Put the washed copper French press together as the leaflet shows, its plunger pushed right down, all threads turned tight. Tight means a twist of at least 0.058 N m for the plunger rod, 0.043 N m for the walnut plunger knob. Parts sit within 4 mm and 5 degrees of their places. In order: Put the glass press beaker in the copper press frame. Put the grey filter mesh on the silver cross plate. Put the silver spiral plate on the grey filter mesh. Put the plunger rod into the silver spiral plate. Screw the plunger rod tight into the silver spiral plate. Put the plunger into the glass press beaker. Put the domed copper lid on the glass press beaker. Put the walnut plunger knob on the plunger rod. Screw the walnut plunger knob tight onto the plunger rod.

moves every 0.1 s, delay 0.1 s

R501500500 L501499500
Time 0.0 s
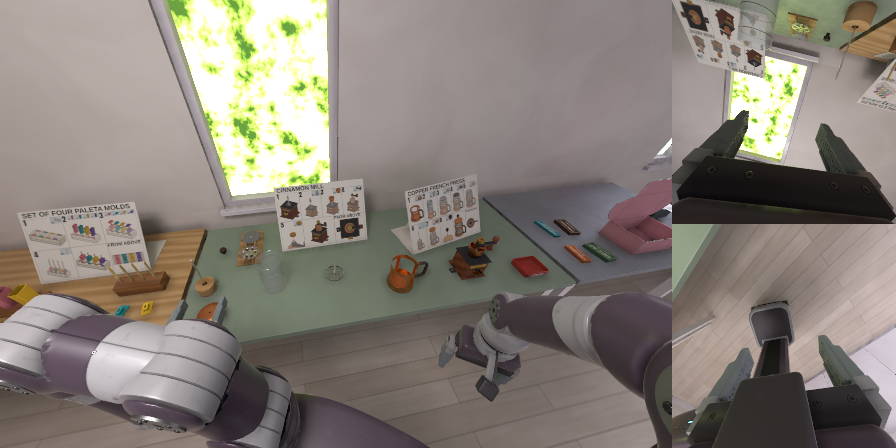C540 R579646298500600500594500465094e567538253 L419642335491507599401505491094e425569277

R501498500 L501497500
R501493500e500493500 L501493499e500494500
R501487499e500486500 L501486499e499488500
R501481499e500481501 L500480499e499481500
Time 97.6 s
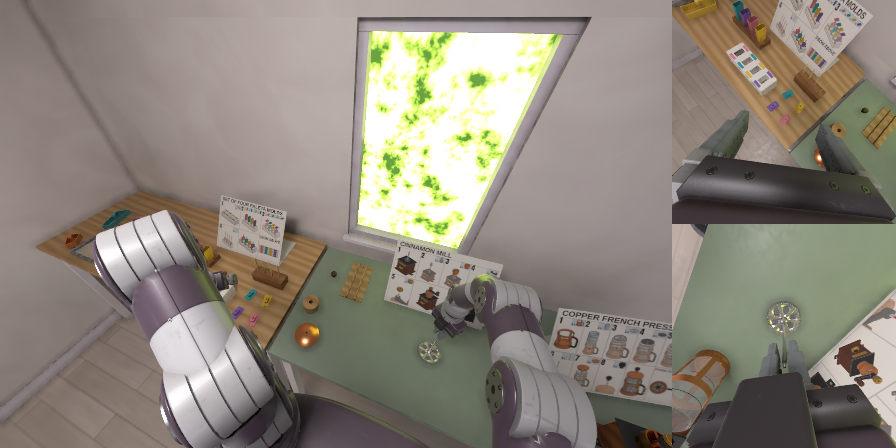C540 R599713349500600500445500583015e586600309 L415654357479579557594501533094e453551294

R500499499500534500500
R500499499500557500500
R501499499500561499500
R501499499499560499500
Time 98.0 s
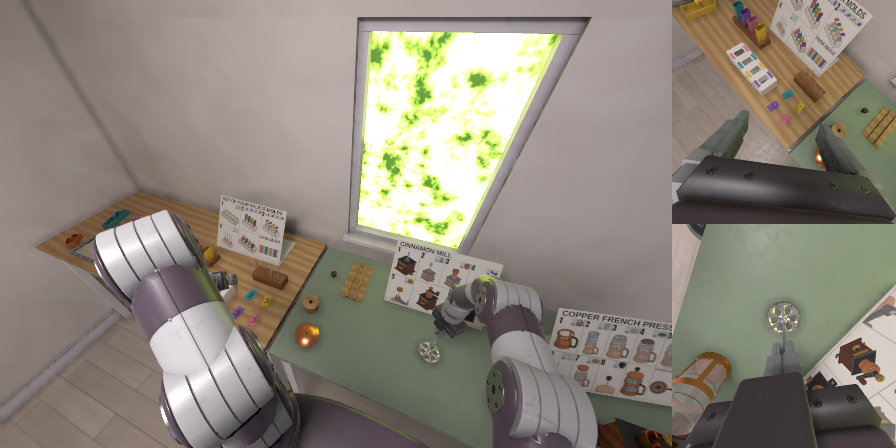C540 R599713349499600500478500598005e586600308 L415654357479579557594501533094e453551294

R500500499499560500500
R500500498500561500500
R500500498500561500500
R500500499499561500500
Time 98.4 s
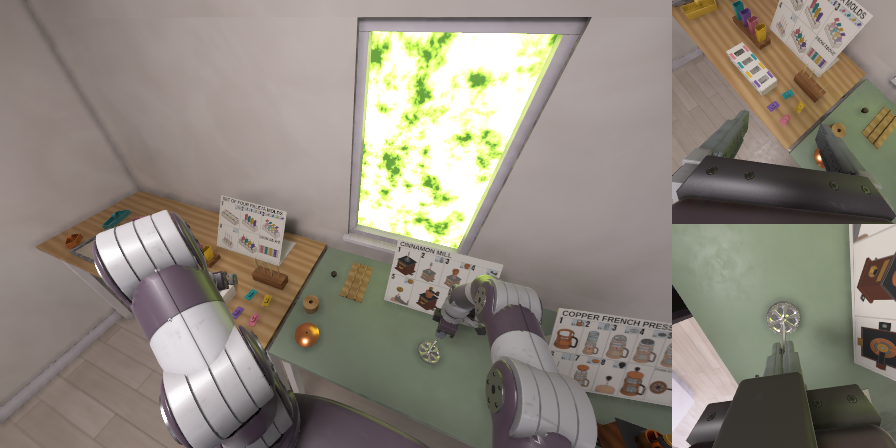C540 R599713349500600500562500578005e586600308 L415654357479579557594501533094e453551294

R501500499499561500500
R500500498499560500500
R500500498500560500500
R500500498499560500500
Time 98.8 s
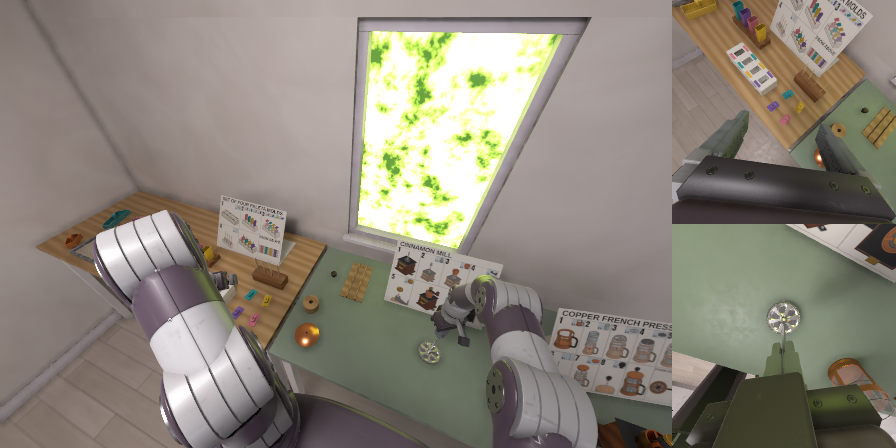C540 R599713349500600500600500501005e586600308 L415654357479579557594501533094e453551294

R501500499499561500500
R501500499500561500500
R500500499500561500500
R500500499500561500500
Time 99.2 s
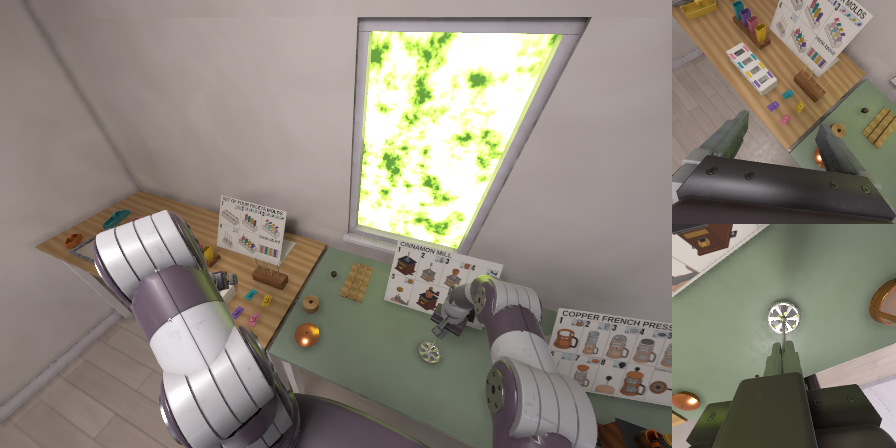C540 R599713349500600500564500423005e586601309 L415654357479579557594501533094e453551294

R501500499500560500500
R501500499500561500500
R501500499500561500500
R500500498500560500500
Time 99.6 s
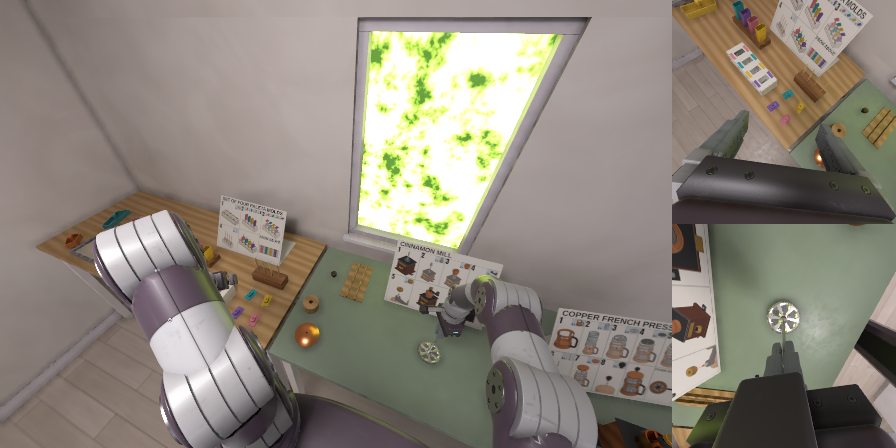C540 R599713349500600500480500402005e586601308 L415654357479579557594501533094e453551294

R500500498500560500500
R501500499499561500500
R501500499499557500500
R500500498500537500500
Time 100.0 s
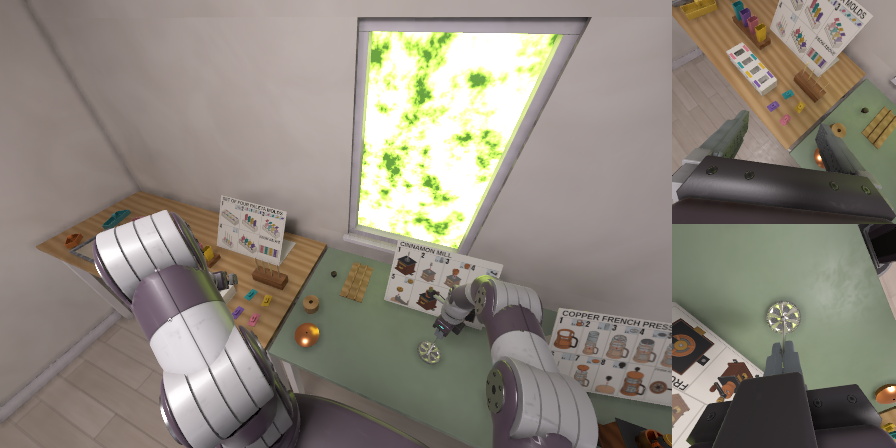C540 R599713349499600500412499453005e586601308 L415654357479579557594501533094e453551294

hold
hold
hold
R501497499
R501492499
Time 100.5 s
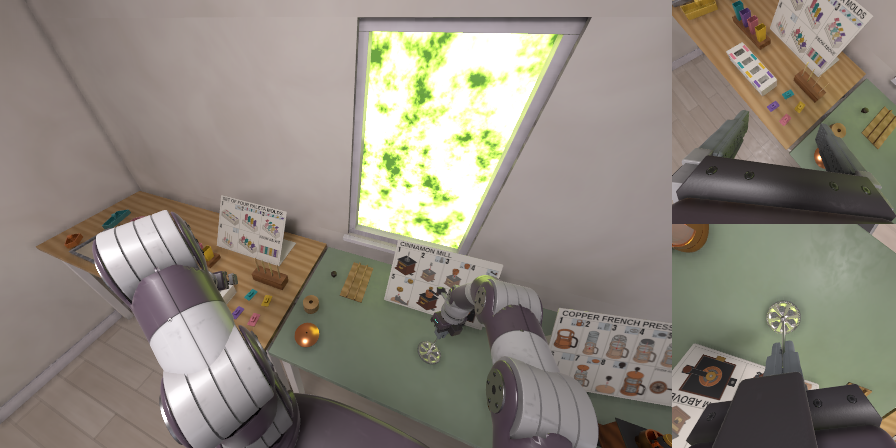C540 R599713349500600500404500473005e586600308 L415654357479579557594501533094e453551294

R501484499500500500500
R502476497500501500500
R504467494
R507461490500501500500
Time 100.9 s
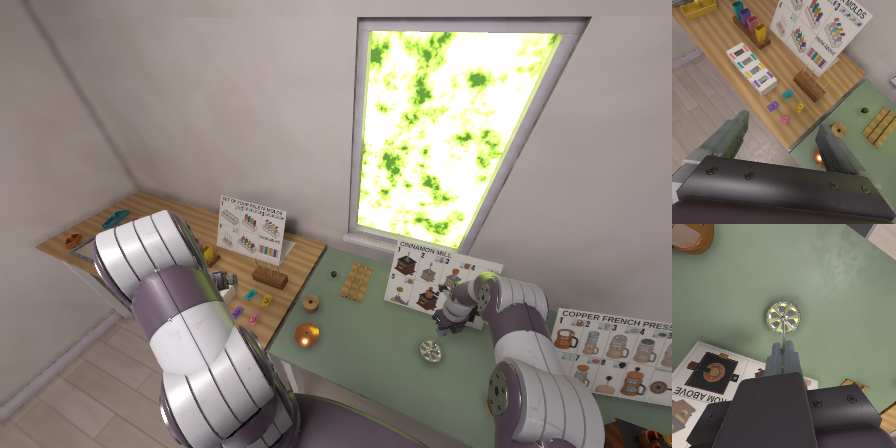C540 R600706348500600500404500474005e586592306 L415654357479579557594501533094e453551293

R510457487500502500500
R512455485499503500500
R514454483499503500500
R515454482499503500500e502469475
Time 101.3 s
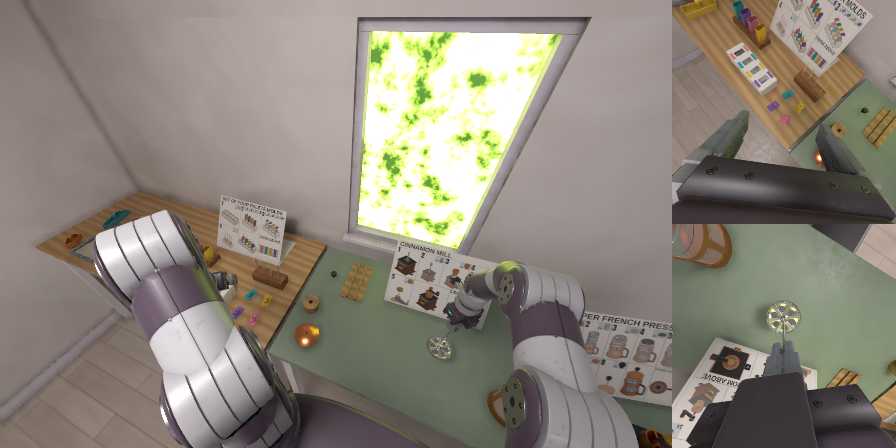C540 R604688343500600500403500477005e587577299 L415654357479579557594501533094e453551294

R515453482500503500500e501470474 Le501502499
R515453482500503500500
R515454481500503500500
R516458480499504500500
